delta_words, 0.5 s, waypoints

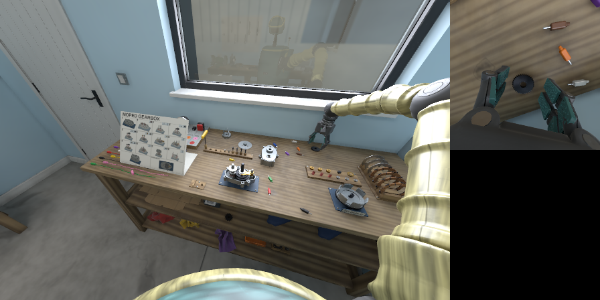R 587 561 777, -1 100 1, -58 -1 82, 68. Base. Camera 619, 0 62 79, 100 0 0

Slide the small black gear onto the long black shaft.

R down 37 away 1 B500500500
